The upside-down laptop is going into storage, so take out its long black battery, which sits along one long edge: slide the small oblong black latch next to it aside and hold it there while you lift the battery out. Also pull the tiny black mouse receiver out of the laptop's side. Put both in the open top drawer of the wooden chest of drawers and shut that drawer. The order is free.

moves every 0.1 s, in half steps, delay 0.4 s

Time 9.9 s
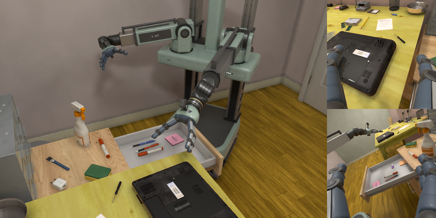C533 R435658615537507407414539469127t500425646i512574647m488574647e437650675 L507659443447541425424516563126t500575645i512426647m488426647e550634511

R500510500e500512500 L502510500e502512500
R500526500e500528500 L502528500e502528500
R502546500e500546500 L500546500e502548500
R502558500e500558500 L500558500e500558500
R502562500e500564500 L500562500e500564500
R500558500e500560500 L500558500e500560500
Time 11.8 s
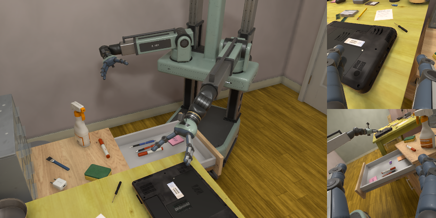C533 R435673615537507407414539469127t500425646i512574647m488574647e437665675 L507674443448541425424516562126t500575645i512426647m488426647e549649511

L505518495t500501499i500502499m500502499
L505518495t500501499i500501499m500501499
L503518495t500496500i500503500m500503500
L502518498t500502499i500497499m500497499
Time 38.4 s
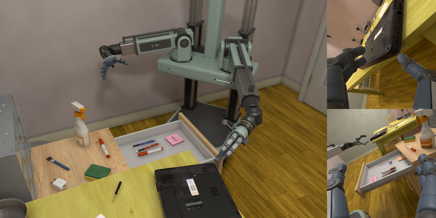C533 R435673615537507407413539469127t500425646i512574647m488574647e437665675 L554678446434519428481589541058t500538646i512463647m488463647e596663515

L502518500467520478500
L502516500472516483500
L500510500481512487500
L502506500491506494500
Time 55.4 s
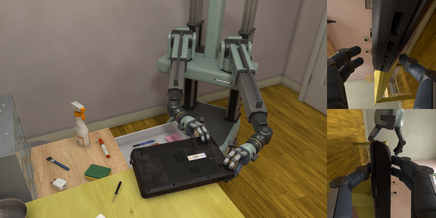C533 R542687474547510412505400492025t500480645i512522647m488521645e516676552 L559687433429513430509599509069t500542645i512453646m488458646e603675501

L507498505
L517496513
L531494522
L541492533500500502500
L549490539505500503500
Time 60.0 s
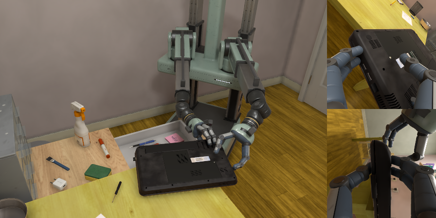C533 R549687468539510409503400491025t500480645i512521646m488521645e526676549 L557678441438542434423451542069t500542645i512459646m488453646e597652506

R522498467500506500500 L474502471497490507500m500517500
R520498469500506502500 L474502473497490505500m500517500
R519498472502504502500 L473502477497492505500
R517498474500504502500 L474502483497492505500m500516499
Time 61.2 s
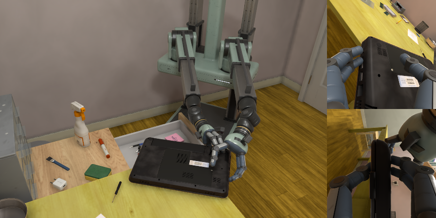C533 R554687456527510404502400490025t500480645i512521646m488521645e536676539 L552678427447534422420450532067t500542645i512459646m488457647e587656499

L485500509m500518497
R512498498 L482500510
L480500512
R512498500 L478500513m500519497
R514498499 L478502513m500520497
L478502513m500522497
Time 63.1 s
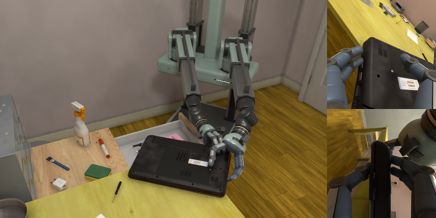C533 R555686456528510404503400490028t500478645i512523646m488523646e537676540 L550678427448534422419450532066t500542645i512459646m488460647e586656500

Rt500462500i500533501m500534501 Lm500497501
R498498502t500475500 Lm500494501
Ri500522498m500514499 Lm500489502
Rt500495499i500527493m500510497 Lm500485502
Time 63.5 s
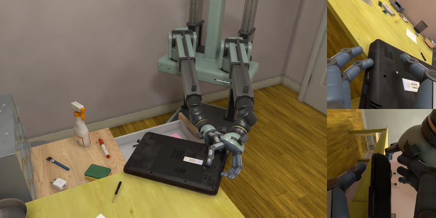C533 R556687456529510405503401490069t500457646i512542647m488543647e538676539 L549678428447534422420449532057t500542645i512459646m488478644e585656500

Rt500498500i500529491m500511497 Lm500487502
Rt500499500i500531490m500511497 Lm500491501
Ri500531488m500509497
Ri500526488m500509496 L499506504
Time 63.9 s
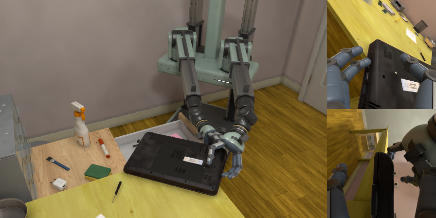C533 R556688456529510405503401490119t500426646i512557651m488568649e537677539 L549678428447535423420449532061t500542645i512459646m488471645e585655500

R504488499i500520489m500509496 L500506502
R503486504m500509496 L508504500
R500486508i500519489 L514502497
R494484520m500508496 L518494496
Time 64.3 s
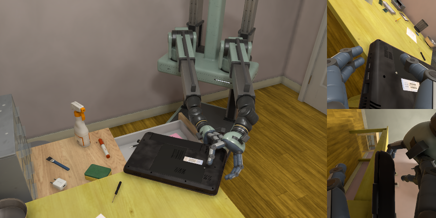C533 R555688456528510405503401490127t500425646i512574648m488572648e537677539 L549677428447537424420448531066t500542645i512459646m488460647e585655499

R486486531i500518489 L520484496
R480488545i500514490m500504498 L516468497
R478492553500500500500i500502497m500496502 L512454500
R477492556500500502500i500488506m500494503 L507446503496502501500
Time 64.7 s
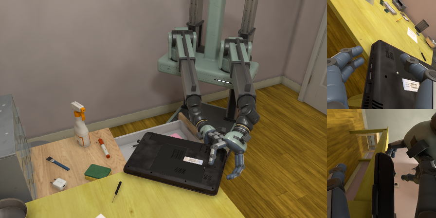C533 R556688457529511405503401490127t500425646i512576647m488574647e537677540 L551677428447537424420448530066t500542645i512459646m488460647e586654499

R475488556501498506500i500485508 L502446508497506496500
R471482551504496511500i500487507 L495454517498512492500
R468474545506496519500 L489464527498518488500
R463466538507494527500m500499500 L485478538497526484500
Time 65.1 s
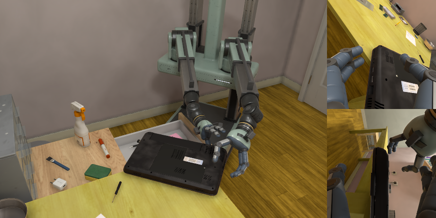C533 R554686463529510405503401490127t500425646i512590638m488580644e535675546 L553674427447535423420449532066t500542645i512459646m488460647e589652499

R460460533509492533500 L481488547496532480500
R457458529511490536500 L478494551496536478500
R457456529512490538500 L476498554495536476500
R455456529512492540500 L475498556497538476500
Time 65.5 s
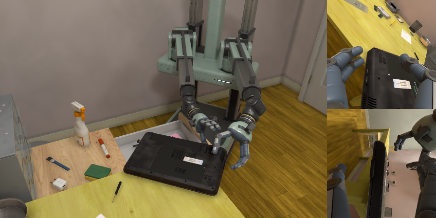C533 R549683472530514406511401488127t500425646i512575646m488575647e531671554 L553666430443536426421452538066t500542645i512459646m488460647e590645500

R456456527512492540500 L475500556497538476500
R456456525512490540500 L475498556497540476500
R453458522512490540500 L476500554497538476500
R448462517512488540500 L474500554497538476500
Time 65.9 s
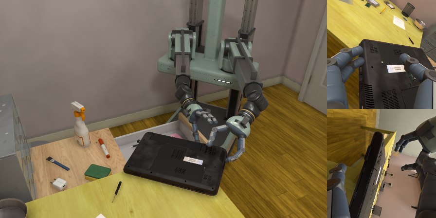C533 R542676477531526408531406484127t500425646i512575647m488574647e525661558 L549665438435542437424463554066t500542645i512459646m488459647e591642501

R445466509511486543500 L474500554497538476500
R436470498511484543500 L474500554497538476500
R433474491513482542500 L478500551498536478500
R430474486513482542500 L478504543496530482500
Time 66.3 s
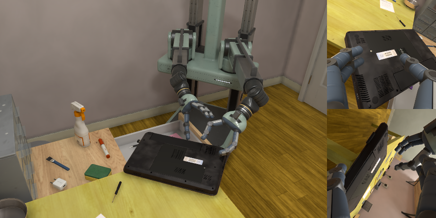C533 R535670481528538412552417480127t500425646i512574647m488574647e520649559 L545666448429550451433474570066t500542645i512459646m488459647e591638502

R427476482513482542500 L480506535497524486500
R429478482512482540500 L482510524498516490500
R433484481512482538500i500498501 L485512517
R443488481511484533500 L488514511
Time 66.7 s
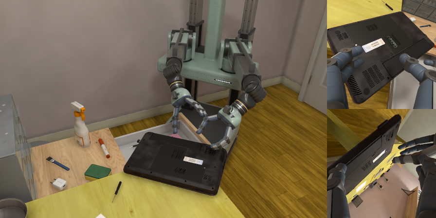C533 R526666481526549417570431481127t500425646i512574647m488574647e514639557 L541666456427558463445482581066t500542645i512459646m488459647e589634503

R454496483509488527500 L491512506
R468504484506492517500
R481512485502496510500
R489516488
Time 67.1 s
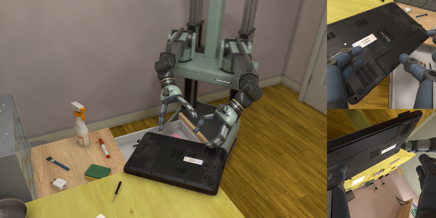C533 R513663478521561424587453486127t500425646i512574647m488574647e506630550 L538669460428563471453487587066t500542645i512459646m488459647e586633503

R494514489500500502500
R496510493
hold
hold
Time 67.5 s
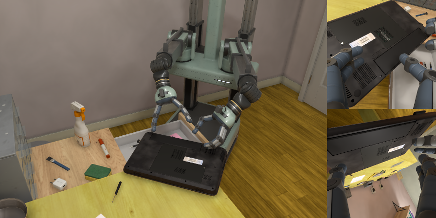C533 R508664475518565426592462489127t500425646i512574647m488574647e502628544 L537670461428563471453487587066t500542645i512459646m488459647e585635503

hold
hold
Ri500496500m500495500
Ri500483504m500482504
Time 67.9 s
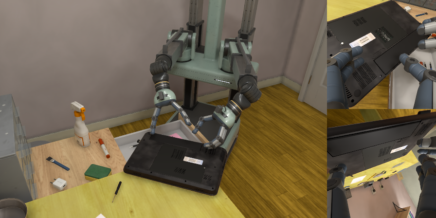C533 R507666474518566427592462489127t500425646i512574647m488574647e502630543 L537670461428563471453487587066t500542645i512459646m488459647e585635503

Ri500470506m500470506
Ri500470505m500470505
Ri500470502m500470502
Ri500470498m500470498
Ri500471496m500471496
Ri500475494m500476494
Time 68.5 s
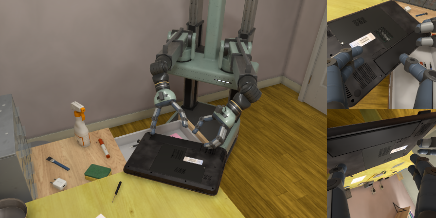C533 R507666474518566427592462489113t500425646i512555651m488554651e502630543 L537670461428563471453487587066t500542645i512459646m488459647e585635503

Rm500485496
hold
Ri500497499
hold
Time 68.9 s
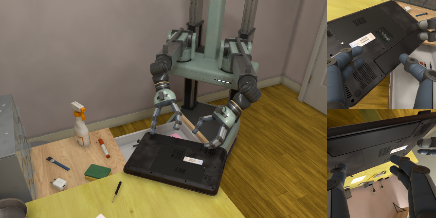C533 R507666474518566427592462489078t500425646i512520650m488519650e502630543 L537670461428563471453487587066t500542645i512459646m488459647e585635503

hold
R495502507502502500500 L489502506500502500500
R492506510504506499500 L480504512500504500500
R489510515506508499500 L473508516
R487512515508508498500 L473508518
R490514512 L478514515500502500500
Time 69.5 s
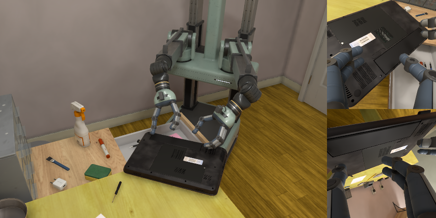C533 R507666474518566427592462489067t500424646i512508646m488508647e502630543 L537670461428563471453487587066t500542645i512459646m488459647e585635503

R493516507504504499500 L485518509
R497518505 L495522503
R498518502 L496522501
R500518500 L495520503
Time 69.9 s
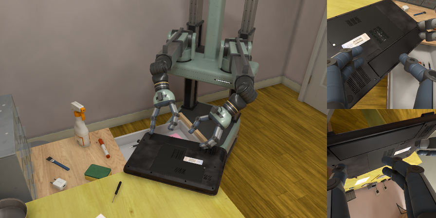C533 R506668476515568428591462484067t500424646i512508646m488508647e501630544 L533672463427563472455487588066t500542645i512459646m488459647e582636505

R500516500 L489514506
R504512499 L484512509
R508512498 L478514511
R511512496 L474516511
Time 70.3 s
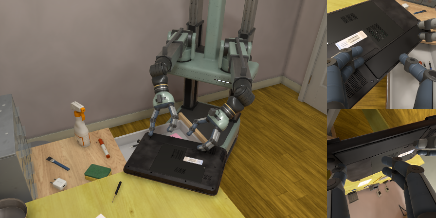C533 R505671476515569429591462482067t500424646i512508646m488508647e501632544 L532675464427563472455487588066t500542645i512459646m488459647e581639505

R515512495 L474514511
R517510494 L470514512m500502501
R517510494 L468516513
L468518513m500505501
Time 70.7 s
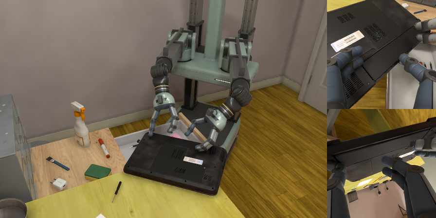C533 R506672476513569428592464482068t500424645i512508646m488508647e502633544 L530676465427562471455488588067t500542645i512459646m488458646e579640507

L466518513m500507502
L467518511m500510502
Lm500513502
Lm500516502
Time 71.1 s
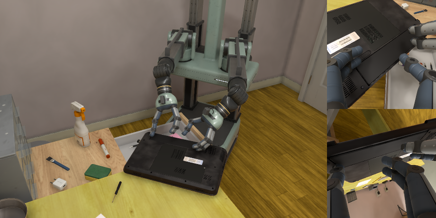C533 R508672476513569429592465482070t500421644i512508646m488508647e504634544 L528676466428563470454489588068t500542645i512459646m488454645e577640509

Lm500519502
Lm500521502
Lm500524501
R503506495t500509504i500498499m500497499 Lm500526501
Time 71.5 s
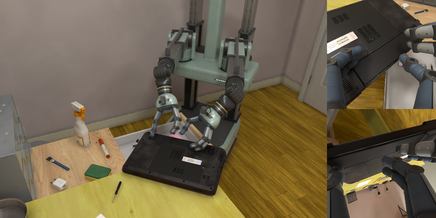C533 R508673476513569429592464482072t500420643i512508646m488508647e504634543 L526676468429563469453491588071t500542645i512459646m488449646e575640511

R505506495t500523508i500488495m500487495 Lm500527501
R505506495501502496500t500540509i500479489m500478488 Lm500529500
R507506495t500554507i500474484m500473483 Lm500530499
R515504493t500552506i500481488m500481487 Lm500532499
R522500489t500549504i500491495m500492495 Lm500534498
R528498488t500547503i500500501m500500501 L478520504509508506500m500535498
